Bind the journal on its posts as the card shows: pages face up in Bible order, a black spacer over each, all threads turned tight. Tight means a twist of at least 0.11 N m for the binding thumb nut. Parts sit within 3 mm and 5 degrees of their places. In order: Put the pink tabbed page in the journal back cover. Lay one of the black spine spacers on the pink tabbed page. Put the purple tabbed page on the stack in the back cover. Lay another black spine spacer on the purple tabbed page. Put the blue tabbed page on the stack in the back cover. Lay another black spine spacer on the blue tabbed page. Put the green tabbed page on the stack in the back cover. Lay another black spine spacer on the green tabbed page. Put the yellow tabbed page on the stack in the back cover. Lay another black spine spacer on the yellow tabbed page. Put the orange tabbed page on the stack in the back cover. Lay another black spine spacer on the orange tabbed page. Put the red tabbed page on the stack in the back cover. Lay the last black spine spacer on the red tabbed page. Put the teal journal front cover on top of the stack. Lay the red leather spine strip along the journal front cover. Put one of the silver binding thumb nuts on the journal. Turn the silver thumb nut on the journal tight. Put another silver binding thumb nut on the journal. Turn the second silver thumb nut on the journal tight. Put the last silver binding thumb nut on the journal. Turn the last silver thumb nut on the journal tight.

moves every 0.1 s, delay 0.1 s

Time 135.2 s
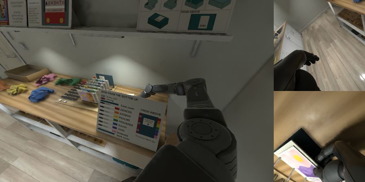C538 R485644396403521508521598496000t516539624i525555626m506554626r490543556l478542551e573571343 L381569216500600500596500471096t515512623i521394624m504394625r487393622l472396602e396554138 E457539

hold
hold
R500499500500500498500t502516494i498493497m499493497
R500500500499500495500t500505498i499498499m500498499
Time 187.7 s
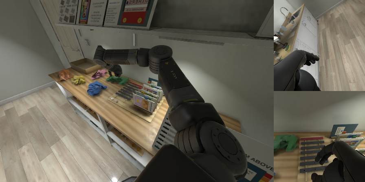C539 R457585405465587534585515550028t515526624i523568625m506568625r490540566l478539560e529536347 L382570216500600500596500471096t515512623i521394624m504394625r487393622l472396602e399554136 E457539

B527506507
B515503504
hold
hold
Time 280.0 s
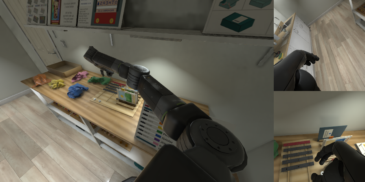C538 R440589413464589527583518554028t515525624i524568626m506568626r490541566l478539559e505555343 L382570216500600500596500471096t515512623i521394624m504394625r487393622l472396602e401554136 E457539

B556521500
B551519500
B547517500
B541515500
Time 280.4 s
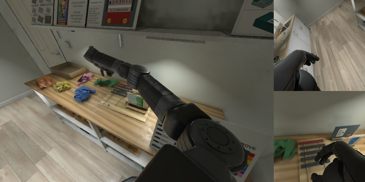C539 R440589413464589527583517554028t515525624i524568626m506568626r490541566l478539559e503555344 L382570216500600500596500471096t515512623i521394624m504394625r487393622l472396602e399554137 E457539

B537514500
B530511499
B523508499
B516506500
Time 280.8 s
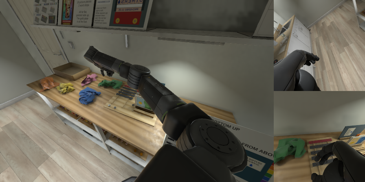C539 R440589413464589527583517553028t515525624i524568626m506568626r490541566l478539559e504555343 L382570216500600500596500471096t515512623i521394624m504394625r487393622l472396602e400554136 E457539

B510504500
hold
hold
hold
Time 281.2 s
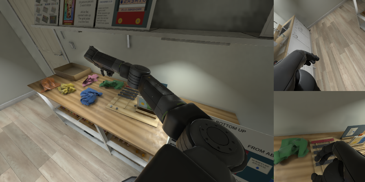C539 R440589413464589527583518553028t515525624i524568626m506568626r490541566l478539559e503555344 L382570216500600500596500471096t515512623i521394624m504394625r487393622l472396602e398554137 E457539

hold
hold
hold
hold
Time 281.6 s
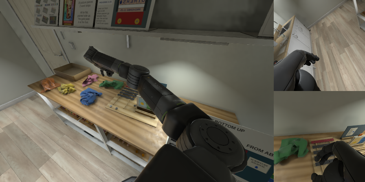C538 R439589413464589527583518554028t515525624i524568626m506568626r490541566l478539559e501555344 L381570216500600500596500471096t515512623i521394624m504394625r487393622l472396602e397554137 E457539

hold
hold
R506503500
R510509501500499499500
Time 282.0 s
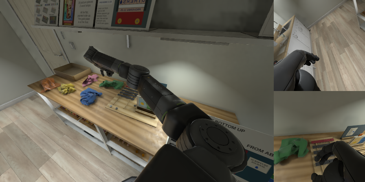C538 R439589413464589527583518554028t515525624i524568626m506568626r490541566l478539559e501555344 L382570216500600500596500471096t515512623i521394624m504394625r487393622l472396602e397554137 E457539

R516518502499495496500
R520525502497491494500
R524531503496488492500
R525534503496486490500
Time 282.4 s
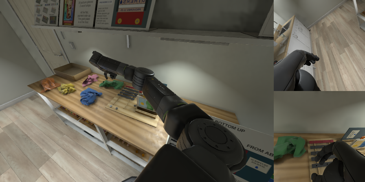C538 R446597413467592522579514560028t515525624i524568626m506568626r490541566l478539559e508559347 L382570216500600500596500471096t515512623i521394624m504394625r487393622l472396602e398554137 E457539

R526536503497485489500
R527538502497485489500
R527537502496486489500e522512504
R527537503496486489500e520510503
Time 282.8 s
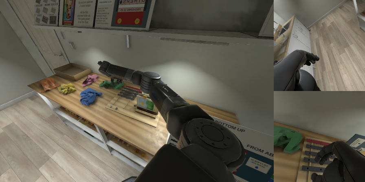C538 R456613414478597512567506574028t515525624i524568626m506568626r490541566l478539559e517566350 L382570216500600500596500471096t515512623i521394624m504394625r487393622l472396602e397554137 E457539

R526535503496485489500
R525535502496485490500
R523535502497487490500
R521535502497488491500
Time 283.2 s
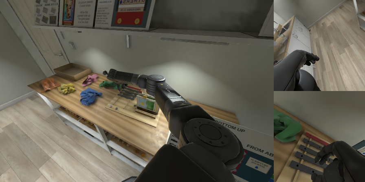C538 R467627415492600503551502586028t515525624i524568626m506568626r490541566l478539559e525570350 L382570216500600500596500471096t515512623i521394624m504394625r487393622l472396602e397554137 E457539

R514533501498492494500
R509529501499495497500
R504522500500498498500
R502513500
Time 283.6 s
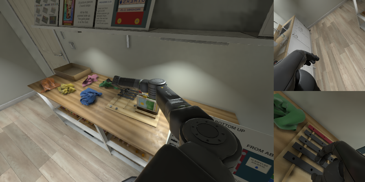C538 R472640415500600500541500591028t515525624i524568626m506568626r490541566l478539559e527576350 L382570216500600500596500471096t515512623i521394624m504394625r487393622l472396602e397554137 E457539

R500506499500500500500
hold
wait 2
R501499500
R501500500
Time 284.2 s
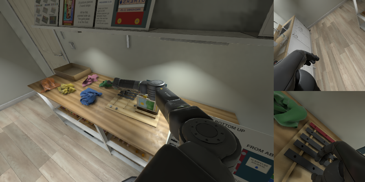C538 R472643415500600500541500591028t515525624i524568626m506568626r490541566l478539559e527578349 L382570216500600500596500471096t515512623i521394624m504394625r487393622l472396602e397554137 E457539

R502505500
R502510500
R502511501
R502510500
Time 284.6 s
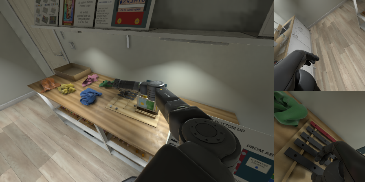C538 R473646415500600500541500591028t515525624i524568626m506568626r490541566l478539559e526578349 L382570216500600500596500471096t515512623i521394624m504394625r487393622l472396602e397554137 E457539

R501506499
R500502497
R499499496
R499499495
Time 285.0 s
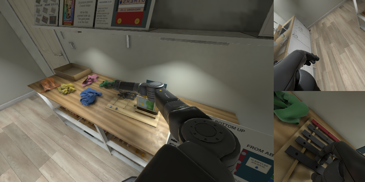C538 R473648415500600500541500591028t515525624i524568626m506568626r490541566l478539559e526580348 L382570216500600500596500471096t515512623i521394624m504394625r487393622l472396602e397554137 E457539

hold
hold
R501500500
R501502501
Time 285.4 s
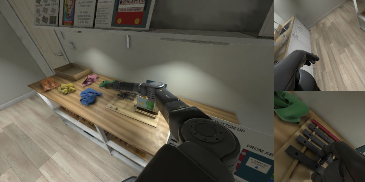C538 R472648414500600500541500591028t515525624i524568626m506568626r490541566l478539559e526580348 L382570216500600500596500471096t515512623i521394624m504394625r487393622l472396602e397554137 E457539

R501503502
R501502501
R501501501e498497501
R501500500
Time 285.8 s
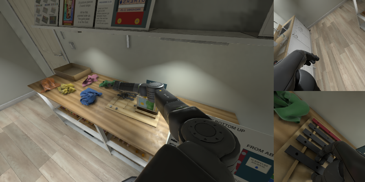C538 R472649414500600500541500591028t515525624i524568626m506568626r490541566l478539559e526580348 L382570216500600500596500471096t515512623i521394624m504394625r487393622l472396602e397554137 E457539

hold
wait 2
Rt500506500i500494500m500495500
hold
Ri499493500m500494500
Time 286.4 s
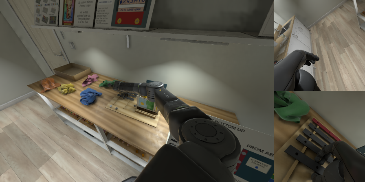C538 R472649414500600500541500591023t515528624i524565626m506566626r490541566l478539559e526579348 L382570216500600500596500471096t515512623i521394624m504394625r487393622l472396602e397554137 E457539

Rt500499500i499498500m500494500
Rt500504499i499497499m500498499
Rt501510497i499496498m500498498r500500498l501500498
Rt501515496i499495498m499497498r500500497
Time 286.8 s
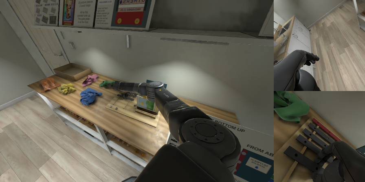C538 R472649414500600500541500591020t515527625i523562626m507562626r490541566l478539559e526579348 L382570216500600500596500471096t515512623i521394624m504394625r487393622l472396602e397554137 E457539

Rt501513496m499496498l501501497
Rt501512497i500494498m499495498r500500497
Rt501511497i500493498r500500497l501500498
Rl500500498
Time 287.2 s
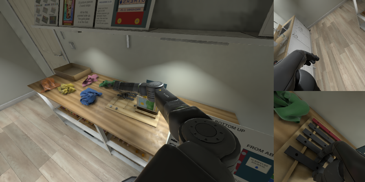C538 R472649414500600500541500591018t515531624i523563626m506563625r490541563l479540556e526580348 L382570216500600500596500471096t515512623i521394624m504394625r487393622l472396602e397554137 E457539

Rr500500497l500500498
hold
Rr500501497l500501498
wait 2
R500499500r499501498l500501498
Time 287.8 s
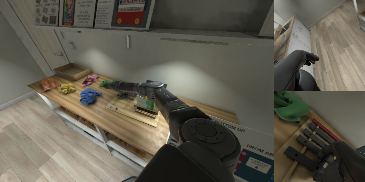C538 R472649414500600500541500591018t515530624i524562625m506563625r490541558l479541553e526580348 L382570216500600500596500471096t515512623i521394624m504394625r487393622l472396602e397554137 E457539

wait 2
R500492499
R501484499500499500500
R501469499500497499500
R502457498500495498500
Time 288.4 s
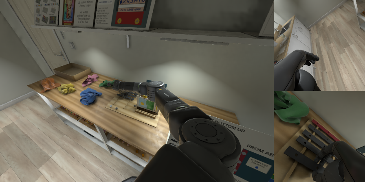C539 R472646414500600500541500591018t515530624i524562625m506563625r490542556l478541551e527578349 L382570216500600500596500471096t515512623i521394624m504394625r487393622l472396602e397554137 E457539

R501447495500491497500
R503444493500488497500e521473507
R507443491500485496500
R512444488500484496500
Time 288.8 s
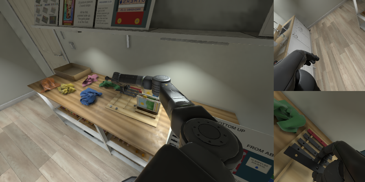C539 R473624412504600501528498596018t515530624i524562625m506563625r490542556l478541551e536567352 L382570216500600500596500471096t515512623i521394624m504394625r487393622l472396602e397554137 E457539

R520448484500482497500
R528454481500481498500
R538462477500481498500
R543468475499482499500
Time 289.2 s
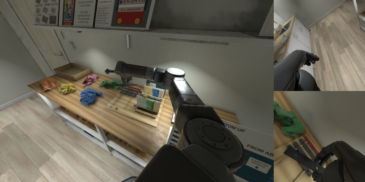C538 R480606407508600503506496600018t515530624i524562625m506563625r490542556l478541551e550561352 L382570216500600500596500471096t515512623i521394624m504394625r487393622l472396602e397554137 E457539

R547476474499483500500
R549482474499483501500
R551487473499484502500
R552490473499485503500
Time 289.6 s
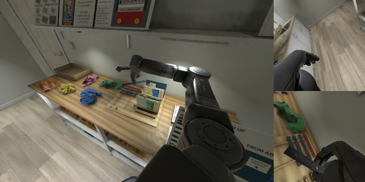C538 R498596396507600505481496598018t515530624i524562625m506563625r490542556l478541551e574558344 L381569216500600500596500471096t515512623i521394624m504394625r487393622l472396602e397554137 E457539

R552494473499486503500
R553497473499486502500
R553500474499485502500e551495443
R553502476499485503500e544499440
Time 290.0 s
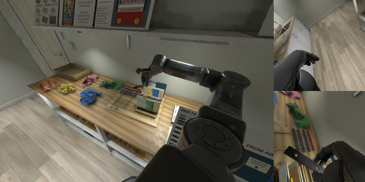C538 R518593385503600506462496592018t515530624i524562625m506563625r490542556l478541551e597555326 L381569216500600500596500471096t515512623i521394624m504394625r487393622l472396602e397554137 E457539

R553506478499485503500
R553510480499485502500
R553516482498484501500
R551520485498483501500e515508455
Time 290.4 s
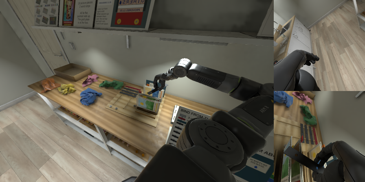C538 R540596376498600505443495582018t515530624i524562625m506563625r490542556l478541551e613555302 L381570216500600500596500471096t515512623i521394624m504394625r487393622l472396602e397554137 E457539

R548526489499483500500e509513466
R545532493499483499500e506514477
R542538498498483498500e502514488
R537543502498483498500e499517500
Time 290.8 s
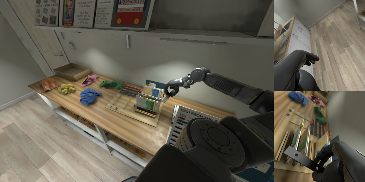C538 R560606371497600503426496567018t515530624i524562625m506563625r490542556l478541551e617558288 L381569217500600500596500471096t515512623i521394624m504394625r487393622l472396602e396554138 E457539

R531546505499485498500
R525547506499487498500
R518542505499490498500
R511535503500493498500
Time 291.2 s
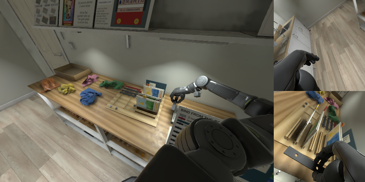C538 R574626372498600500413499549018t515530624i524562625m506563625r490542556l478541551e616566291 L381569217500600500596500471096t515512623i521394624m504394625r487393622l472396602e396554138 E457539

R506525502
R502515501
R500507500
hold
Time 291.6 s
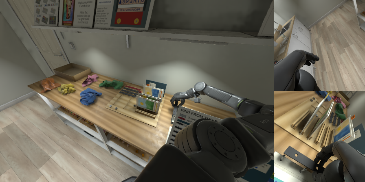C538 R577635373500600500411500545018t515530624i524562625m506563625r490542556l478541551e615567292 L381569216500600500596500471096t515512623i521394624m504394625r487393622l472396602e396554138 E457539

hold
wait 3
R497499501
hold
hold
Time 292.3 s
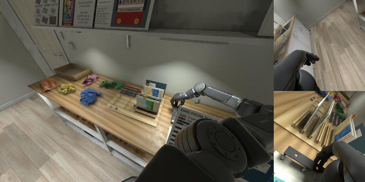C538 R577636373500600500411500545018t515530624i524562625m506563625r490542556l478541551e615567293 L381569216500600500596500471096t515512623i521394624m504394625r487393622l472396602e396554138 E457539

hold
hold
Re500492503
Re500481507
Re500476508 Le500501500
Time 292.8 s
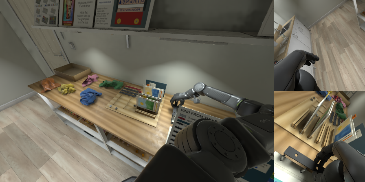C538 R576636373500600500411500545018t515530624i524562625m506563625r490542556l478541551e615567293 L381570216500600500596500471096t515512623i521394624m504394625r487393622l472396602e396554138 E457539

Re500478508
Re498479508 Le498503501
Re497478509
Re497480508
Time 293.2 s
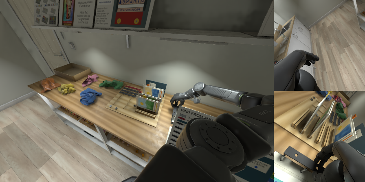C538 R577636373500600500411500545018t515530624i524562625m506563625r490542556l478541551e615557296 L381569216500600500596500471096t515512623i521394624m504394625r487393622l472396602e396554138 E457539

Re496482509
Re496484508
hold
hold
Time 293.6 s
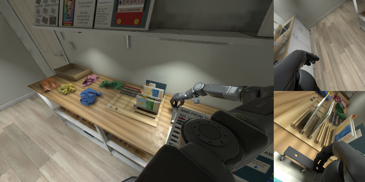C538 R576636373500600500411500545018t515530624i524562625m506563625r490542556l478541551e613550300 L381570216500600500596500471096t515512623i521394624m504394625r487393622l472396602e396554138 E457539

hold
R499500496
R499500493499500499500
R499501489499501499500
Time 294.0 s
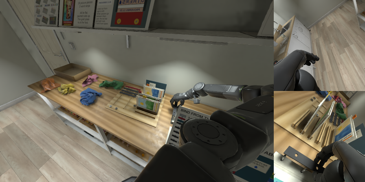C538 R576637371500600500411500545018t515530624i524562625m506563625r490542556l478541551e613549299 L381570216500600500596500471096t515512623i521394624m504394625r487393622l472396602e396554138 E457539

R499502487
R499502488500501499500
R499501492
R499500496
